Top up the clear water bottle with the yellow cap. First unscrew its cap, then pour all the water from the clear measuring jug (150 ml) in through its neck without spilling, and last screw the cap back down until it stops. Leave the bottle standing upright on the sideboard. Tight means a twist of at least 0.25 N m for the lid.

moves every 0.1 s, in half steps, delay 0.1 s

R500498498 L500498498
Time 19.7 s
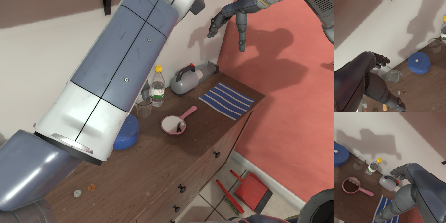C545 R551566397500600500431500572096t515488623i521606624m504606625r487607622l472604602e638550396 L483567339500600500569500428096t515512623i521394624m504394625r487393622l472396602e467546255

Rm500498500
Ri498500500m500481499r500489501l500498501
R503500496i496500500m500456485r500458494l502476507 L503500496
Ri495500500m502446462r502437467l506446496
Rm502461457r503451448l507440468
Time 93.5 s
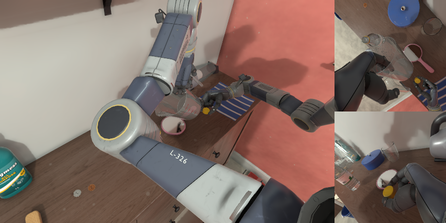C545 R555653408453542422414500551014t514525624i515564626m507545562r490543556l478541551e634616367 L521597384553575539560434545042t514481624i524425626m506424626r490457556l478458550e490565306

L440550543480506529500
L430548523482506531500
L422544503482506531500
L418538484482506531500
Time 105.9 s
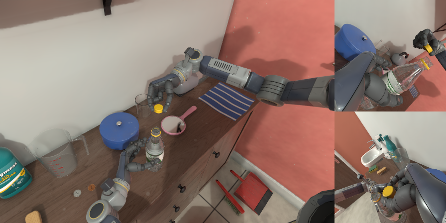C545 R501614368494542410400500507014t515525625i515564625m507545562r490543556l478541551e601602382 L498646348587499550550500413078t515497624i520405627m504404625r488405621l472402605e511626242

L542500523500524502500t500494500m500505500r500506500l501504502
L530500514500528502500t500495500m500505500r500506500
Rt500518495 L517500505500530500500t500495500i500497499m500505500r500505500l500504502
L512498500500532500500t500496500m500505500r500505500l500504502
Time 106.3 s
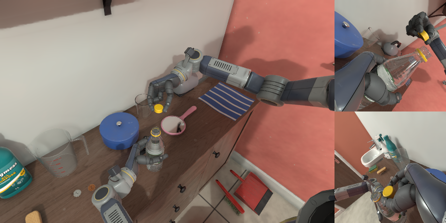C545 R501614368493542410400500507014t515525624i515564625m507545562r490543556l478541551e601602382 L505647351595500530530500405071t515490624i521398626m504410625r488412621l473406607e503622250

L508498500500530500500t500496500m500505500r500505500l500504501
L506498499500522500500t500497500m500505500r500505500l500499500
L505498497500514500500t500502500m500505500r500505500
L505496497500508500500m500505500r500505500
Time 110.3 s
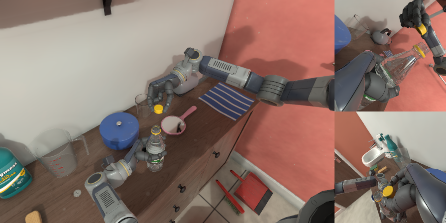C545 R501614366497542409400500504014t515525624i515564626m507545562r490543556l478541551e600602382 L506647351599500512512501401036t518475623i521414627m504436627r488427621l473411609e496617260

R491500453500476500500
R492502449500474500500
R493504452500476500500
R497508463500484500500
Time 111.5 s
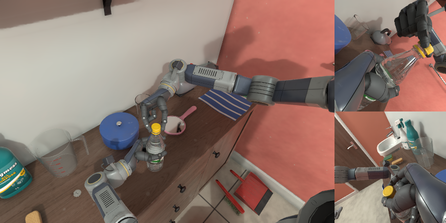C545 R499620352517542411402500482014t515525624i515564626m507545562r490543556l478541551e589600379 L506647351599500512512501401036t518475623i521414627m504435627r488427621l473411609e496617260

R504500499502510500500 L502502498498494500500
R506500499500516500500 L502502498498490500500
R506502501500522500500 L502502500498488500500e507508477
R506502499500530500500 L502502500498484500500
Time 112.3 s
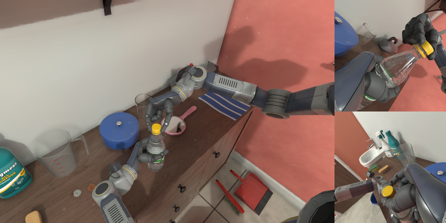C545 R500621352482542411402500520014t516525625i515564626m507545562r490543556l478541551e609613374 L507647352594500533533501406035t518475623i521414627m504435627r488427621l473411609e504623249

R507500497500536500500 L498502502498476500500
R505500497500536500500 L498502500498476500500
R505502497500538500500 L498502500498476500500
R505500497500538500500 L498502500498478498500
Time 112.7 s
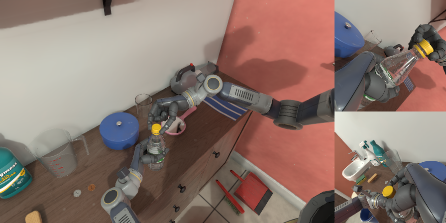C545 R500621352454542422414500550014t516525625i515564626m507545562r490543556l478541551e619620367 L507647354587500550550501413035t518475623i521414627m504435627r488427621l473411609e514627243

R505500495500536500500 L498502500498478498500e544512486
R505500495502536500500 L498502500498476500500
R505500495502536500500t500518495 L498502500498476500500
R505500495500536500500 L498502500498478500500
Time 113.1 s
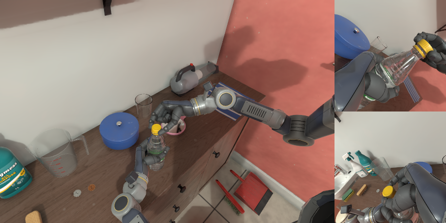C545 R500621352437542435428500570014t516525624i515564626m507545562r490543556l478541551e624627352 L506647354578500562562501422035t517475623i521414627m505435627r488427621l473411609e526630241

R503500495500536500500 L498504500498478498500
R503500495502538500500 L498502500498476498500
R503500495502538500500 L498502502498476500500t500485497m500513496r500502500l499502501
R505500497500536498500 L497500504498478500500
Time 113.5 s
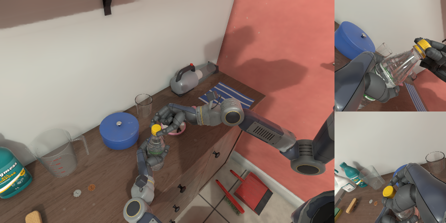C545 R500621351421542455451500587014t515525624i515564626m507545562r490543556l478541551e622632330 L505647355567500574574501433035t517475623i521414627m504436627r488427621l473410609e547632249

R505502497500536498500 L497500504498478500500
R503502495502538500500 L498502502498478498500
R502502492502536500500 L498502500498478498500t501484496i500501499m500511496r500502500l500502501
R502502490500536498500 L498502500498478498500
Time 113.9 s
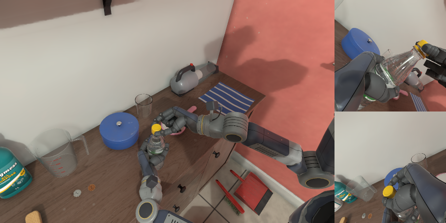C545 R500621351412542479477500597014t515526624i515564626m507545562r490543556l478541551e622632325 L504647356554500584584501446035t517476623i521415627m504436627r488428622l472409609e563629262

R502502492500538498500 L498502500498478498500
R501502494500538500500 L500502500498478498500
R499502494500536500500 L500502500498478498500
R499500494500530500500 L500502500499482496500
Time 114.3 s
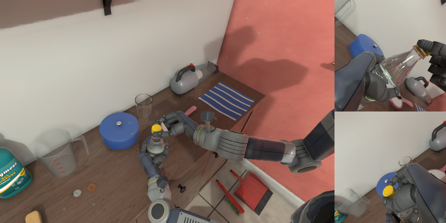C545 R500621351409542504505500600014t515526624i515564626m507545562r490543556l478541551e614631339 L504647357540500592592502460035t518476623i521416626m504436627r488428622l472409609e573624268

R499500496500524500500 L500502500499486496500
R499500496500518500500 L500502498498488498500
R501500496500512500500 L500502498499492496500
L500502498499496496500
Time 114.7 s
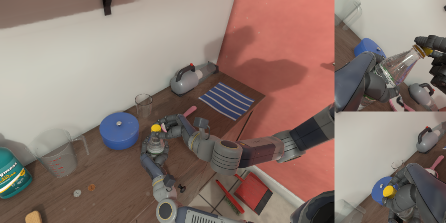C545 R500621351411542517519500598014t514526624i515564626m507545562r490543556l478541551e606629344 L503647357532500595595502468035t518476623i521416626m504436627r488428622l472409609e576621270

hold
hold
Rt501508498i501491497 Lt500485497r500501499l501503501
Rt499500500i500499500
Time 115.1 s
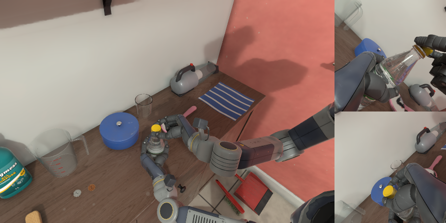C545 R500621351411542518519500598014t514525624i515564626m507545562r490543556l478541551e606629344 L503647357532500595595502468035t518476623i521416626m504436627r488428622l473409609e576621270

Rt500499500i500501500
Rt500498500i500502500
Rt500497500i500503500
Rt500492500i500509500m500499503r500499502l500499501
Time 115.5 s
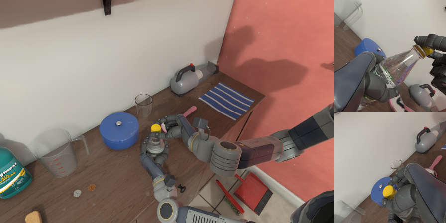C545 R500621351411542517519500598019t514523624i515568626m507545562r490543556l478541551e606629344 L503647357532500595595501468035t518476623i521416626m504436627r488428621l473410609e576621270

Rt500494500i500509500m500499506r500500504l501498505
Rt501498500i500506500r500499504l501499504 L502502498
Rm499500506r501497504l501498504
Ri500500499m499500506r500498504l500499504
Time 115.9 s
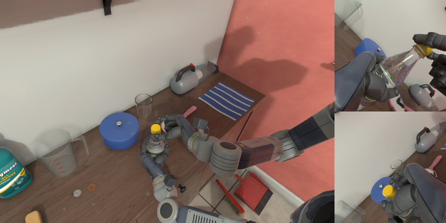C545 R500621351411542517519500598027t515518624i515576626m506544569r490541561l479539555e606629344 L503647357532500595595501468035t518476623i521416626m504436627r488428621l473409609e577621270

R500500498r500499505l500500504
R498502500m500500503
R494504501500498500500
R494504501500492500500 L503502496498504498500
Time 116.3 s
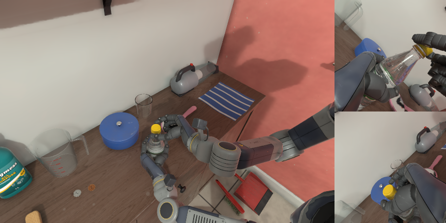C545 R499622351411542517519500598026t515518624i515576625m506544574r490540566l478539559e606629344 L503647357532500595595501468035t518476623i521416626m504436627r488428621l473409609e577621270

R496504501500484500500 L503502496500510498500
R498502500500478500500e539508489 L503502496501512496500
R500500500500472498500 L503502496499514496500
R502500502500466498500 L503502496498518498500
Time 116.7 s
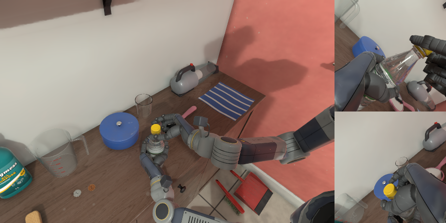C545 R498623351410543502503500600026t515518624i515576625m506544574r490540566l478539559e613630341 L503647357540500592592501460035t518476623i521416626m504436627r488428621l473410609e572624267

R502500500500464500500 L503502496498522498500
R502498500500466502500 L503500496498522498500
R500498500500466502500e524504464 L503500496500520498500
R500496502502464502500 L502500498500520498500t498485497m501512496
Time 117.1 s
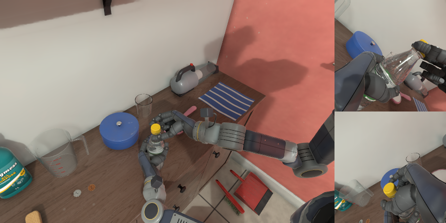C545 R498623351412543478476501597026t515518624i515576625m506544574r490540566l478539559e622632331 L504647356554501584584501446034t518475623i521416626m504436627r488428621l473410609e563629261

R499496504502464500500 L504500499500522498500e447516471
R500496502500464500500 L502500498500520498500e430516453
R500500500500464500500 L505502495500520498500e395512412
R500502500500466500500 L507504493498520498500
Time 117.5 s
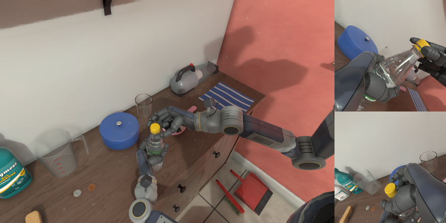C545 R498622351421542455450500587026t515518624i515576625m506544574r490540566l478539559e625629345 L505647355567500574574501433035t518475623i521416626m505436627r488428621l473410609e546632248

R500500500500466500500 L505502497498520498500
R500500498500464500500 L502502498500520498500
R500500498498464500500 L504500501500520498500
R500498498498468500500 L504500501498518498500
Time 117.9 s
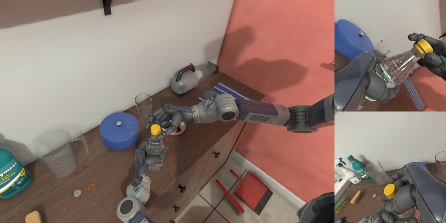C545 R498622350436542436429500570026t515518624i515576625m506544574r490540566l478539559e627614373 L505647354577501563563501423035t518476623i521416626m505436627r488428621l473410609e526630241

R501500496498472500500 L506500499498516498500
R500504478496474499500e445334611 L506502499500512498500
R501508474496480499500e413308591 L506502499500510498500
R502500502500490500500m500499502e396304551 L506500501500508498500
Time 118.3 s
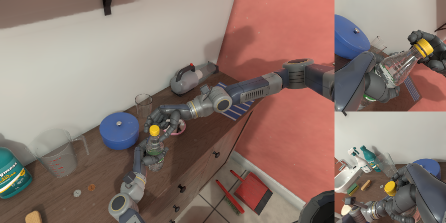C545 R499623347450541424417501556026t515518624i515576625m506544573r490540566l478539559e615579396 L505647353583501556556501417035t518476623i521416626m505437627r488429621l473410609e519628241

R497492524502496500500e413352515 L507502504500508498500
R496490518502494502500e445416499 L508502502498508498500
R502496500500490500500e468460496 L504500499498506498500
R501498496500484500500m500501499e459462490 L507500497500510498500
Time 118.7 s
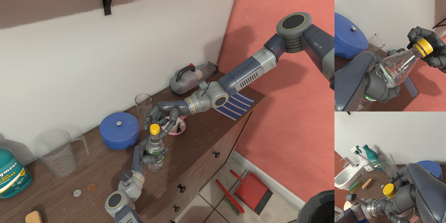C545 R498622350453542422414500551026t515518624i515576625m506543575r490540566l478539559e603556398 L506647354586501551551500414034t519475623i521416626m505437627r488429621l474410609e515627242

R498498498500474500500 L505500497500516498500e466488516
R498498498500468500500e433452477 L502500498500518498500
R498498498500464500500e447478479 L502500498500520498500
R500502498500464498500e456498483 L505500497500522498500
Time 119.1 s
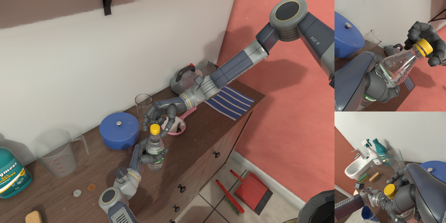C545 R498622350472542414405499530026t515518624i515576625m506544574r490540566l478539559e590547394 L506647353592501540540501408034t519475623i521416626m505437627r488429621l473410609e507624246

R500500500500464498500 L507500497500522498500
R500500500498464500500e462518484 L507500497498520498500
R498498498500466500500e468528487 L505500497498520498500
R500498498500468500500e472532488 L505500497500520498500
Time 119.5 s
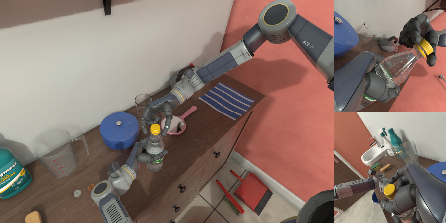C545 R499622350500543409400500500026t515518624i515576625m506544574r490540566l478539559e582550390 L506647351597501523523500403034t519475623i521416626m505437627r488429621l474410609e500620252

R500498498500470500500 L507500497500518498500t496485496m500511495r500501500l500503501
R500500498500474500500e474534487 L506500499498516498500
R500498498500480500500 L504500499498512498500
R502500498500488500500 L506500499500508498500
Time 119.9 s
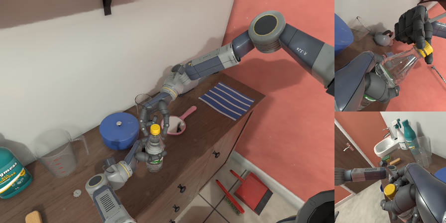C545 R499622350515542411401501483026t515518624i515576625m506544574r490540566l478539559e577556387 L506647351599501514514500401034t518475623i521416626m504437626r488429621l473410609e496617259

Rm500500501 L506500499
hold
hold
R500498498t500505500i500496500e504510501
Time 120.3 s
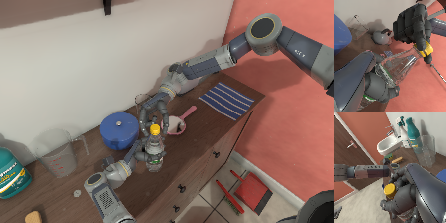C545 R499622350517542411402501481026t515518624i515576625m506544574r490540566l478539559e576557387 L506647351599501512512501401034t518475623i521416626m504438626r488429621l473410609e495616259

Re504514503
R500498498t500505500i500496500
R501498496t500504500i500496500e504512503
R501500496t500504500e505516503
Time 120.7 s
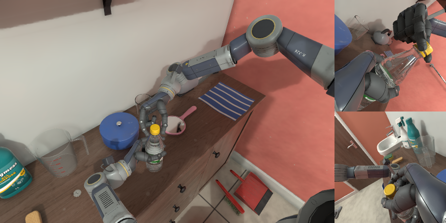C545 R499622349517542411402500481018t515524624i515571625m506543574r490540566l478539559e577559388 L506647351599501512512501401034t518475623i521416626m504438626r488429621l473410609e495616259

Rt500504500i500497500e505514503
R503500496t500504500i500497500
R503500495t499500500i500497500
R504498493i499497501e504510503
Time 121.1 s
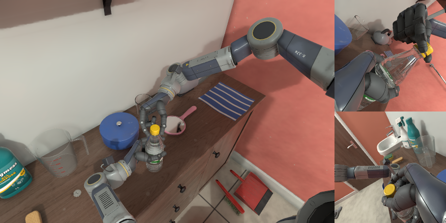C545 R499622349517542411402500482014t515527625i516568625m506544574r490540566l478539559e578560388 L506647351599501512512501401034t518476623i521416626m504438626r488429621l473410609e495617259

R504498491i500497500e509512504
R504498491i500495500e505512503
R504498491i500494500e504512503
Ri500495500m500500501e504506501
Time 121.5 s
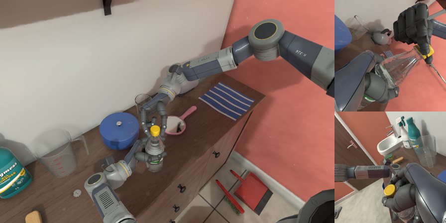C545 R499622348517542411402500482012t515526625i515563626m506543573r490540566l478539559e581562390 L506647350599501512512501401035t517477623i521416626m504438626r488429621l474410609e496617259

Ri500494500 Lt499484497m500509497r500501500
Rt501507498i501494498m500500501
Rt502520494i503482493m500500499r500500498l501500498
Rt503531489i505473487m500500497r500500497
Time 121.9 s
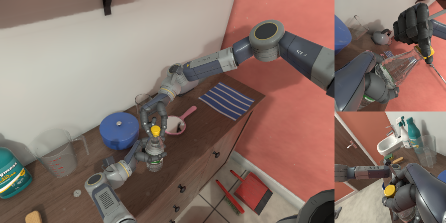C545 R499622348517543411402501482008t515528624i516559625m506544572r490540565l478539559e581562390 L506647351599501512512501401035t516477623i521416626m504438626r488430621l474410609e496616260

R503498495500502502500t504534487i506471485m500500497r500500497l501500497
R503498496500504502500m500500497r500500497 Lt500483497l499502501
R502496498500506500500t503533486i505475487m500500497r500500497l501500498 L504500501498496500500
R502496498500508500500m500500497r500500497l500500498 L504500501498494500500
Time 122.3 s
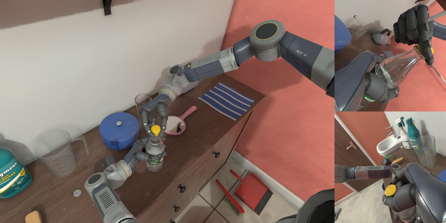C545 R499622347514542410401500484005t516530624i516555624m506545567r490540561l479539556e582562390 L506647351599501514513501401035t517476623i521416626m504438626r488430621l473410609e496616259

R503498496500512500500t502528489i504478490m500500497r500500497l500500498 L504500501496492497500
R500498498500516500500t502524491i504481491m500500498r500501497l500501498 L504502501496492497500
R502498498502518500500t502522492i503482492m500499498l500501498 L506502501498490498500
R502498498502522500500t503525491i504478490r500501498l500501498 L506502501498486500500
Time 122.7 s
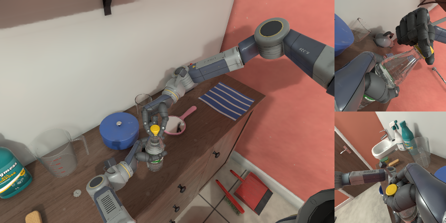C545 R499622347504542410400501495004t515532623i518556624m506546564r490541558l479540553e587561393 L506647351598500520520501402035t517476623i521416626m504438626r488430621l473409609e498618256

R500498498500528502500t503527489i503475487r500501498 L506502501498484500500
R500496498500530502500t503529488i500476487l500501499 L506502501498482498500t501484497l500503501
R502496498500534500500i503476487r500501499 L506502501496480497500
R500498498500536500500t504528488r499502499 L506502501496478497500e531518467
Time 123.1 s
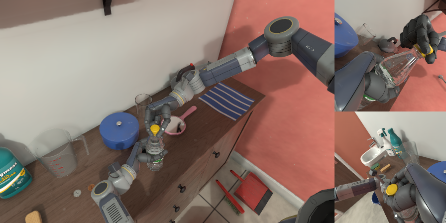C545 R498622347483542411402501519002t515533623i518554623m506546562r490542556l478541551e597561396 L506647352595500533533501405034t518476623i521416626m504437626r488429621l473409609e504622249

R502498498502538500500 L504502501498478500500
R502498498502538500500 L504502501498478500500
R500498498502538500500t503521492i503483492l500500499 L504502501496476497500
R500498498500538500500t502519494i502485494m500499501 L504502503496476497500
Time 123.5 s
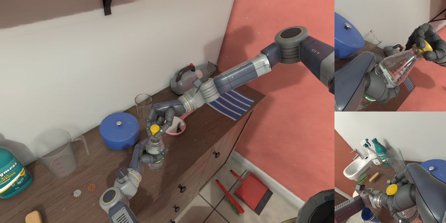C545 R497623348458542419411500546002t516533623i517554623m506546562r490543556l478542551e609571398 L506647353588500548548501412034t518475623i521416626m504437627r488429621l473409609e513626243

R502498498500536500500t503522492i503482492 L504502503498478500500
R502498498502536500500t503525490i504479490 L504502503498478498500
R500498498502538500500t504529488i505476488 L502502502498476498500
R501498496502538500500 L502502502498476500500
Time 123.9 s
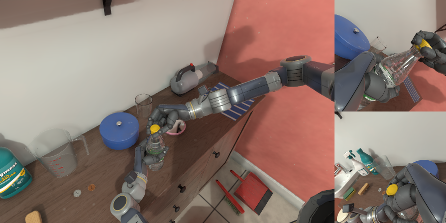C545 R496623349438542434427501569002t515533623i517553623m506546562r490543556l478542550e620595389 L506647355579500561561501421034t518475623i521416626m504437627r488429621l473409609e525630241

R501498496502538500500 L502502502498476498500e567512503
R498498498502540500500l501500501 L500502500498476498500
R498498498500540502500 L498500502498474500500
R500498498500540502500e487576402 L495498505498474500500
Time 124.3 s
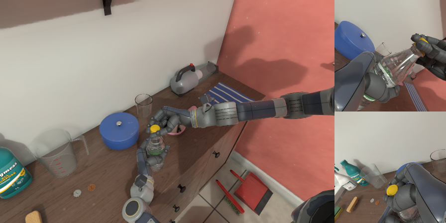C545 R495622349422542454449501586003t515532623i517552623m506547562r490543556l478542551e623617370 L506647355568500573573502432032t519474623i521415626m504439626r488430621l473409608e545632248

R502498500502542500500 L495498507498474498500
R502498498502540500500 L497500504498474498500
R503500496502538500500t505530487i504479489e471532429 L494500499496476497500t499486497r500499500l500505502
R501500494502536500500 L494500499496478497500
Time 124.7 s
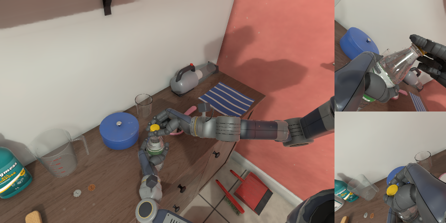C545 R495622351412542477475501597003t515532623i517553623m506547562r490543556l478542551e619627353 L505647357556500583583501444030t518474623i521415626m504443625r488430621l473409609e562629261

R503500495502534500500 L494500499498478498500m500503499
R503500496502532500500t505529488 L494500499498478498500r500501500l500504501
R503500496502530500500 L494500499496480497500
R501500496502528500500 L494502499496482497500t500486497
